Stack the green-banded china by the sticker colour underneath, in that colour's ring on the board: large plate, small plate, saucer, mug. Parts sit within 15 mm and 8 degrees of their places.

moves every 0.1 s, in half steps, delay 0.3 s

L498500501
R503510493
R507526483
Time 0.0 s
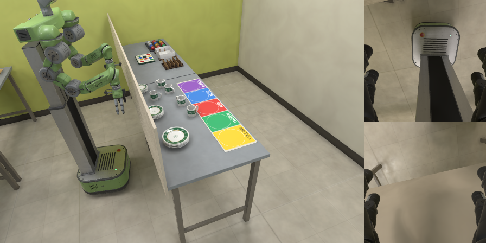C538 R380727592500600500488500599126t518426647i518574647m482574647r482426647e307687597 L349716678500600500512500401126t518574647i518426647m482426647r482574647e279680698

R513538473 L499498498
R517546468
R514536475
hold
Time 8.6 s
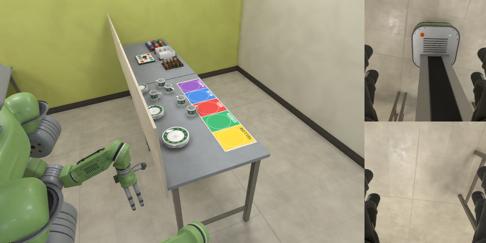C538 R501736331500600500451500587126t518426647i518574647m482574647r482426647e429692312 L434716403500600500549500413126t518574647i518426647m482426647r482574647e362680396

B520486507
B523484508
B526482509
B530481511
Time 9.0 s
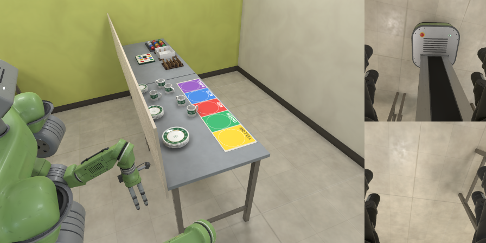C538 R507736332500600500450500587126t518426647i518574647m482574647r482426647e435692312 L439716403500600500550500413126t518574647i518426647m482426647r482574647e368680395

B533479512
B535477512
B538475513
B541473514
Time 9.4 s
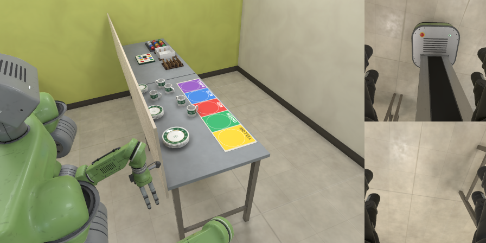C538 R523736335500600500448500585126t518426647i518574647m482574647r482426647e454692313 L453716404500600500553500415126t518574647i518426647m482426647r482574647e384680393

B544471515
B546469516
B548468517
B550467518
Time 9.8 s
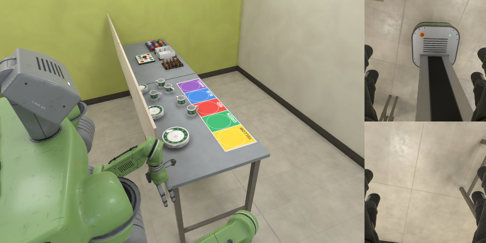C538 R541736339500600500445500583126t518426647i518574647m482574647r482426647e470692314 L468716405500600500556500417126t518574647i518426647m482426647r482574647e398680392

B553465519
B555464519
B557463520
B558462520
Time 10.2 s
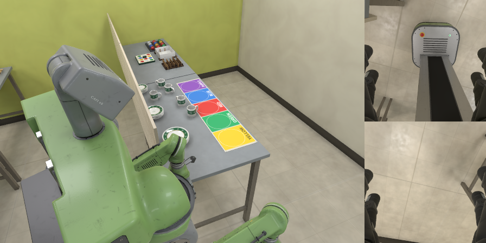C538 R569736346500600500440500580126t518426647i518574647m482574647r482426647e504692318 L493716408500600500560500420126t518574647i518426647m482426647r482574647e426680391

B560461521
B560460521
B561460521
B562459522
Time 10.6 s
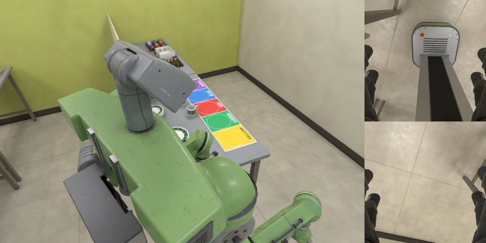C538 R595736354500600500436500577126t518426647i518574647m482574647r482426647e527692322 L516716412500600500564500423126t518574647i518426647m482426647r482574647e447680392

B564459522
B564458522
B563459522
B564459523
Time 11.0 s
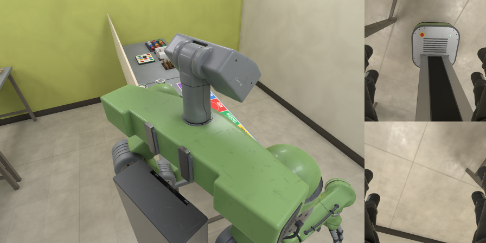C538 R626737366500600500431500572126t518426647i518574647m482574647r482426647e560692330 L543716419500600500569500428126t518574647i518426647m482426647r482574647e475680394

B564459522
B563458522
B562459522
B562460522
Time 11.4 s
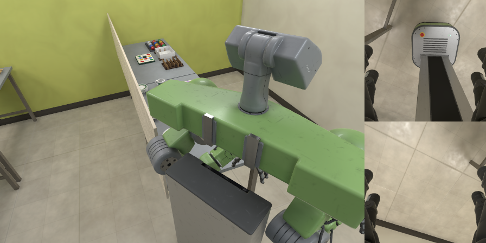C538 R661737383500600500426500567126t518426647i518574647m482574647r482426647e602692343 L574716429500600500575500433126t518574647i518426647m482426647r482574647e512680400

B561460521
B560460521
B559461520
B557463520
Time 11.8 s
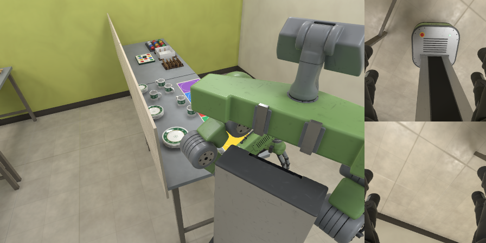C538 R686737397500600500422500562126t518426647i518574647m482574647r482426647e626692352 L597716439500600500578500438126t518574647i518426647m482426647r482574647e533680405

B555464519
B553465519
B552466518
B550468517
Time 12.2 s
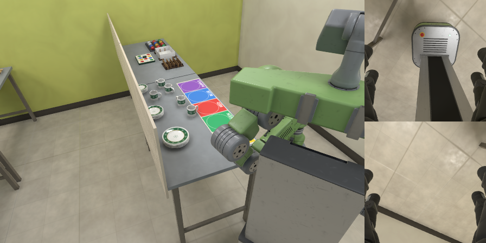C538 R713737414500600500418500557126t518426647i518574647m482574647r482426647e656692366 L622716450500600500582500443126t518574647i518426647m482426647r482574647e560680412

B547469516
B544470516
B542472515
B539474514
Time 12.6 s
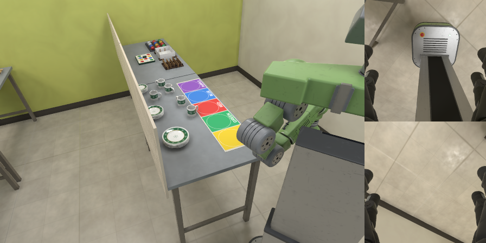C538 R738737433500600500415500552126t518426647i518574647m482574647r482426647e687692383 L645716463500600500585500448126t518574647i518426647m482426647r482574647e588680422

B537476513
B534478512
B531479511
B527481509
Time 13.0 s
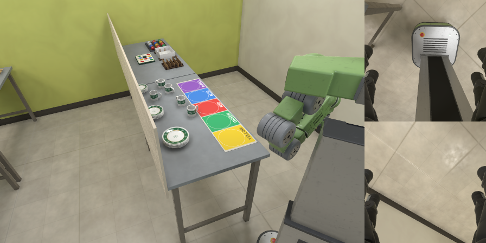C538 R754737445500600500413500549126t518426647i518574647m482574647r482426647e701692391 L659716472500600500587500451126t518574647i518426647m482426647r482574647e601680428

B524484508
B521486507
B517488507
B514490505
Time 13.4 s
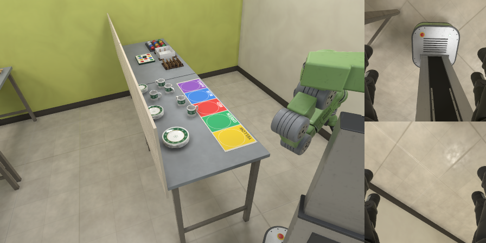C538 R768737458500600500411500546126t518426647i518574647m482574647r482426647e718692402 L672716481500600500589500454126t518574647i518426647m482426647r482574647e617680435

B511493504
B508495502
hold
B501499501
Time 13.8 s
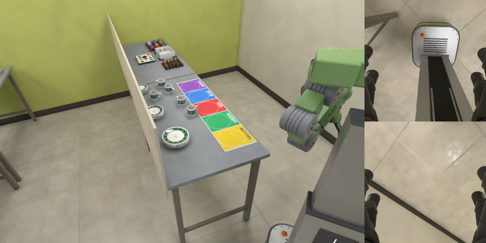C538 R774737464500600500410500544126t518426647i518574647m482574647r482426647e725692407 L678716485500600500590500456126t518574647i518426647m482426647r482574647e623680438

B502499503
B505498505
B508497508
B512496510
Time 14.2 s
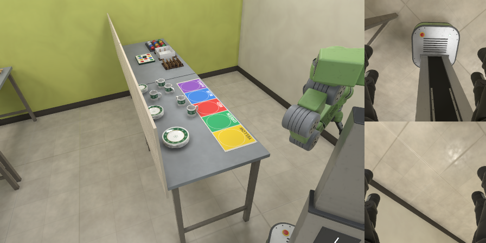C538 R775737465500600500410500544126t518426647i518574647m482574647r482426647e726692408 L679716486500600500590500456126t518574647i518426647m482426647r482574647e624680438

B515495513
B517494515
B519492518
B522491521
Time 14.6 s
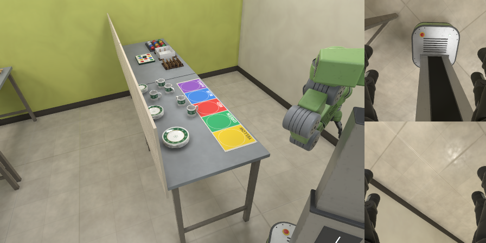C538 R776736469500600500409500542126t518426647i518574647m482574647r482426647e729692412 L679716488500600500591500458126t518574647i518426647m482426647r482574647e626680440

B524491523
B527491525
B530489528
B533488531
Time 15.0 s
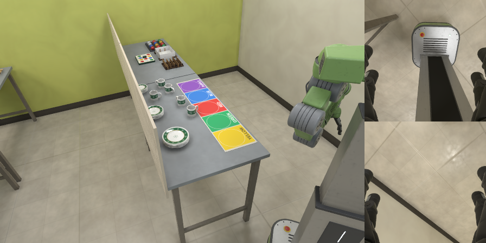C538 R779736481500600500407500537126t518426647i518574647m482574647r482426647e735692421 L682716495500600500593500463126t518574647i518426647m482426647r482574647e631680444

B535487532
B538487534
B540486537
B542485540
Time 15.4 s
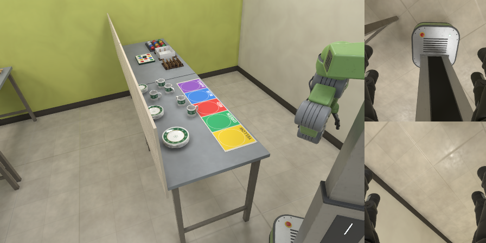C538 R782736502500600500404500528126t518426647i518574647m482574647r482426647e745692441 L684716507500600500596500472126t518574647i518426647m482426647r482574647e639680452

B544484541
B546484543
B548484545
B551483547
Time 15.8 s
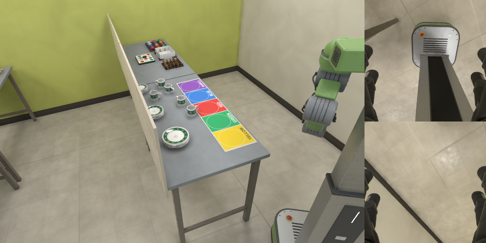C538 R784736525500600500402500518126t518426647i518574647m482574647r482426647e752692457 L686716519500600500598500482126t518574647i518426647m482426647r482574647e646680459

B553482548
B554481550
B556481551
B558481553
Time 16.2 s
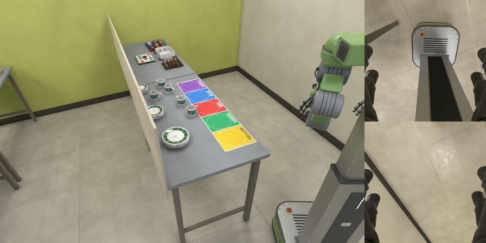C538 R782736559500600500400500503126t518426647i518574647m482574647r482426647e761692491 L685716538500600500600500497126t518574647i518426647m482426647r482574647e656680475

B559480554
B559480555
B561480556
B562480558
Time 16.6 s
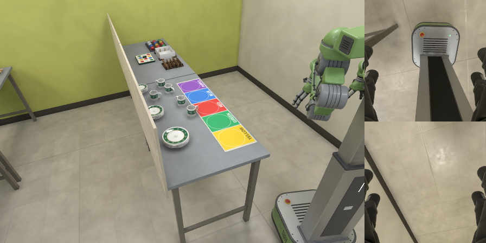C538 R774737594500600500401500487126t518426647i518574647m482574647r482426647e764692524 L682716559500600500599500513126t518574647i518426647m482426647r482574647e663680492

B564479559
B564478559
B565478560
B565479560
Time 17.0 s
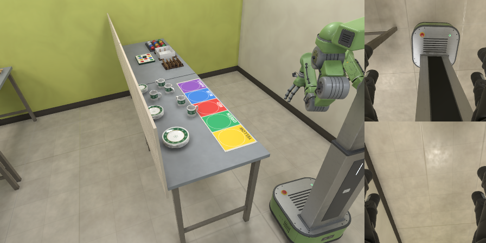C538 R762736625500600500404500473126t518426647i518574647m482574647r482426647e763692551 L676716577500600500596500528126t518574647i518426647m482426647r482574647e667680505

B567478561
B567478561
B567478562
B567478562
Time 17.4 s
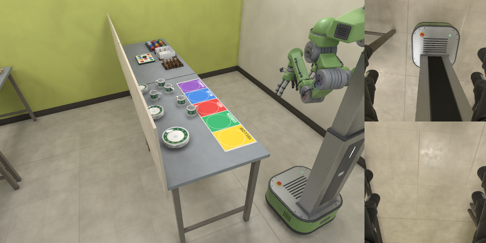C538 R741737661500600500410500456126t518426647i518574647m482574647r482426647e755692587 L665716597500600500590500544126t518574647i518426647m482426647r482574647e669680525

B567478562
B567478562
B567478562
B567478561
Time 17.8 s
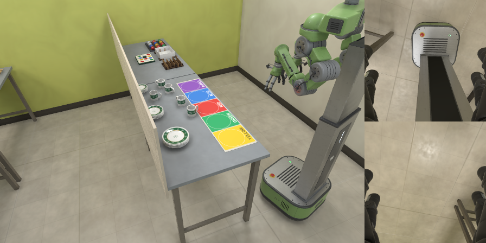C538 R713737692500600500420500440126t518426647i518574647m482574647r482426647e741692623 L650716616500600500580500560126t518574647i518426647m482426647r482574647e667680546

B566478561
B565479560
B565479560
B564479559
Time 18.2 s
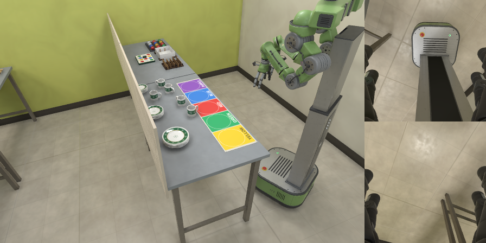C538 R679737718500600500433500426126t518426647i518574647m482574647r482426647e720692655 L632716632500600500567500574126t518574647i518426647m482426647r482574647e662680566

B563479558
B562479557
B560480555
B559480555
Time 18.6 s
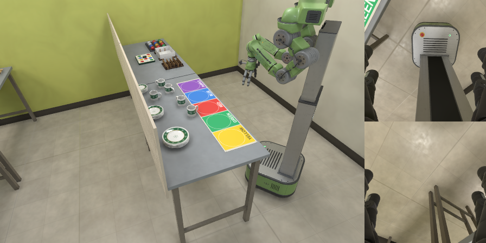C538 R638737739500600500449500414126t518426647i518574647m482574647r482426647e687692688 L609716645500600500551500586126t518574647i518426647m482426647r482574647e651680588

B557481553
B556481552
B555481550
B553482549
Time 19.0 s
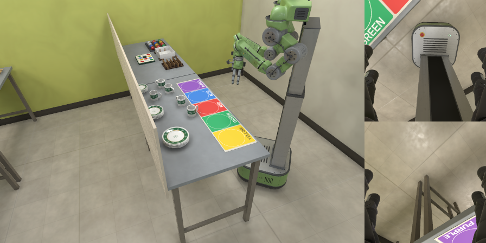C538 R601737749500600500464500407126t518426647i518574647m482574647r482426647e659692707 L589716652500600500536500593126t518574647i518426647m482426647r482574647e639680603

B551483548
B549483546
B547483544
B545484541
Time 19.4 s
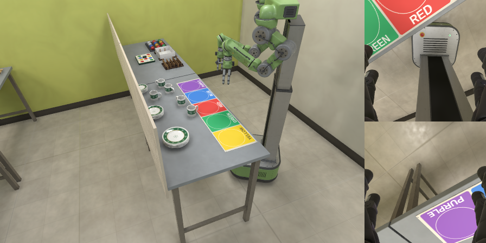C538 R571737753500600500477500403126t518426647i518574647m482574647r482426647e637692718 L572716655500600500523500597126t518574647i518426647m482426647r482574647e630680611

B543485539
B541486538
B539486536
B536487533
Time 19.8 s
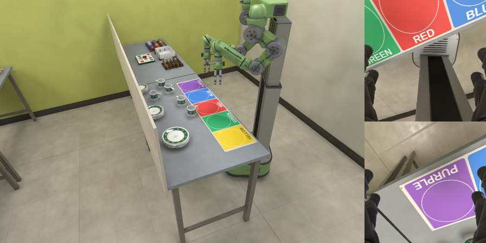C538 R541737753500600500490500400126t518426647i518574647m482574647r482426647e611692727 L555716655500600500510500600126t518574647i518426647m482426647r482574647e619680620

B533488531
B531489529
B528490527
B526490524
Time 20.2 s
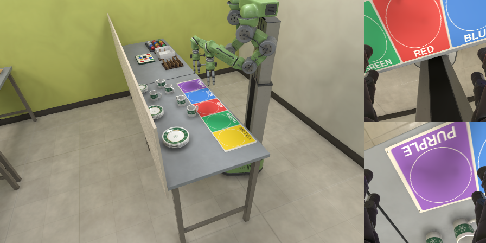C538 R514737749500600500502500400126t518426647i518574647m482574647r482426647e585692732 L539716654500600500498500600126t518574647i518426647m482426647r482574647e606680627

B523491521
B521492519
B518494517
B515495514
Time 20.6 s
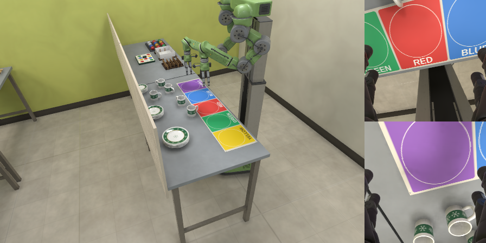C538 R497737745500600500510500401126t518426647i518574647m482574647r482426647e569692733 L530716652500600500490500599126t518574647i518426647m482426647r482574647e598680631

B512495511
B509496509
B506497507
B504499503
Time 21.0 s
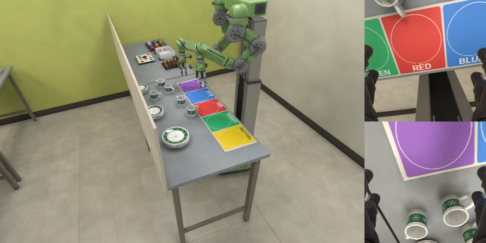C538 R487737742500600500514500401126t518426647i518574647m482574647r482426647e562692733 L524716651500600500485500599126t518574647i518426647m482426647r482574647e594680632

hold
hold
hold
R502502499 L502502499
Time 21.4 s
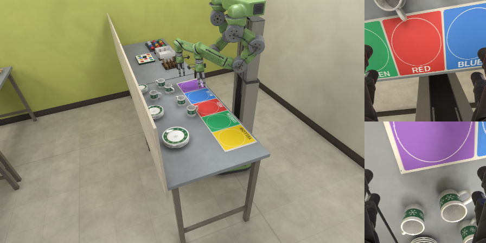C538 R483737740500600500516500401126t518426647i518574647m482574647r482426647e558692734 L522716650500600500483500599126t518574647i518426647m482426647r482574647e592680633

R503514500e500514500 L503514500e500514500
R501530502e500530500 L501530502e500530500
R500542500e500542500 L501544502e500544500
R500548500e500546500 L502550499e500548500
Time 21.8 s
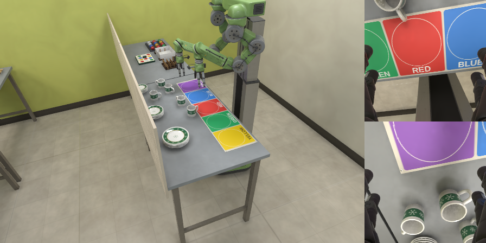C538 R483737740500600500516500401126t518426647i518574647m482574647r482426647e558693733 L522717650500600500483500599126t518574647i518426647m482426647r482574647e592681633

R502548499e500548500 L502550499e500550500
R502542499e500544500 L502540499e500544500
R502528499e498536501 L503528500e498532501
hold
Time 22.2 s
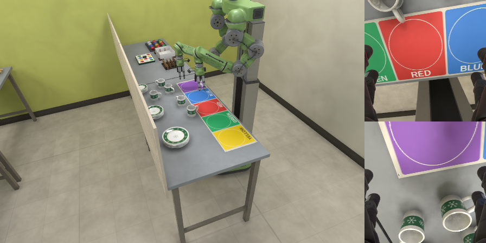C538 R483746740500600500516500401126t518426647i518574647m482574647r482426647e558700733 L522725650500600500484500599126t518574647i518426647m482426647r482574647e592689633

hold
hold
hold
hold
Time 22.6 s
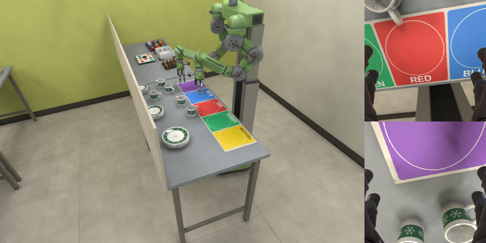C538 R483752740500600500516500401126t518426647i518574647m482574647r482426647e558708734 L522732650500600500484500599126t518574647i518426647m482426647r482574647e592695633

hold
Lt500505497i500495497m500495497r500505497
Lt500515491i500485492m500485492r500515492
Lt500523485i500477486m500477486r500523486
Lt500521484i500477485m500477485r500523485
hold
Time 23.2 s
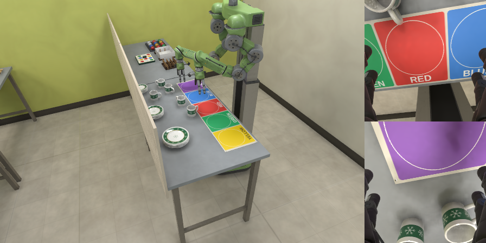C538 R483752740500600500516500401126t518426647i518574647m482574647r482426647e558707734 L522732650500600500484500599126t518580643i518420644m482420644r482580644e592695633

hold
hold
hold
hold
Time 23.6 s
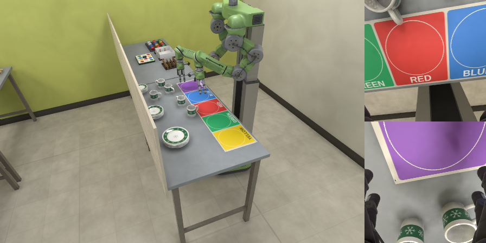C538 R483752740500600500516500401126t518426647i518574647m482574647r482426647e558707734 L522732650500600500483500599126t518601628i518399630m482399630r482601630e592695633

Rt500494497i500506497m500506497r500494497
Rt500485491i500516492m500516492r500484492
Rt500478485i500523486m500523486r500477486
Rt500480484i500522485m500522485r500478485
Rt500487489
Rt500495495
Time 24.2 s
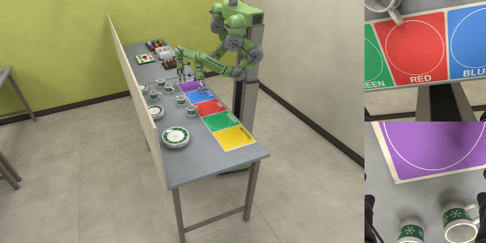C538 R483752740500600500516500401126t518415641i518584642m482584642r482416642e558707734 L522732650500600500483500599126t518601627i518398629m482398629r482602629e592695633

hold
hold
R505496514497496502500i500501499m500501499r500499499 L487504482500490500500
R511494529493490505500 L470510462500478500500
R514492539490486507500 L456516445500470500500
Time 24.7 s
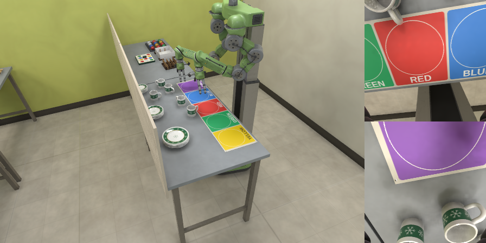C538 R483752740500600500516500401126t518399627i518602629m482602629r482399629e558707734 L522732650500600500483500599126t518601627i518398629m482398629r482602629e592695633

R515490546489482508500 L445518434498464501500
R518490553487480509500e507500500 L439520425498458501500e447504506
R522488561485478510500e504504502 L436522421498454501500e443494499
R522486565485476510500e500504503 L436522418498454501500e438500493
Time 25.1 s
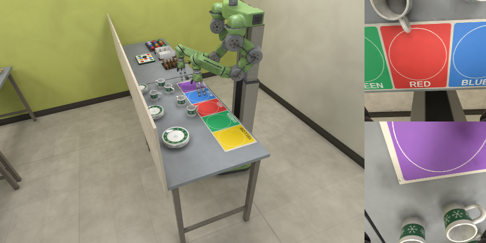C538 R485751745497600495523496403126t518399627i518602628m482602628r482398628e560707734 L516734643501600500470500595126t518601627i518398629m482398629r482602629e588697635

R522486568485476513500 L437522415500454503500e435510485
R523486570486476515500 L441522412498452504500
R525486569486474515500 L446522411497452502500
R523486567487476517500 L452522409498454501500
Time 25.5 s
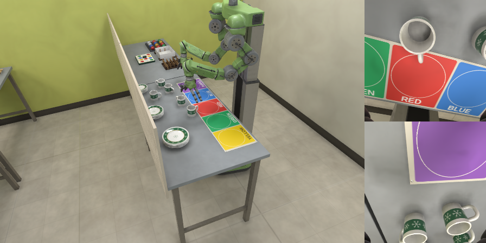C538 R489748758491598483539488409126t518399627i518602628m482602628r482398629e561707735 L502739626501600501441500581126t518601627i518398629m482398629r482602629e575697635

R523486567487476517500 L454522405498454501500
R523488567488476518500 L460522403498452501500
R525486569488476518500 L466522401497452502500
R525486569488478518500 L471524401497452502500
